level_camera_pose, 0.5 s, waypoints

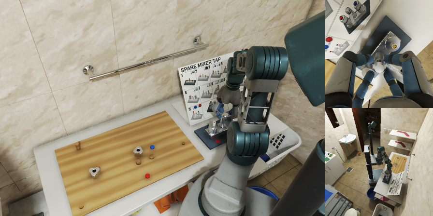R 307 790 847, 0 100 0, 38 0 -92, 42, tips 0 -30 157, 31 0 157, 0 31 157, -30 0 157. Base. Camera 916, 1 67 74, 100 -2 0
R577698462500600500538500408042t500500500i500500500m500500500r500500500 B500500500

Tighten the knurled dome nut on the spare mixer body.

R577698462500600500599500489042i500500501r499500500
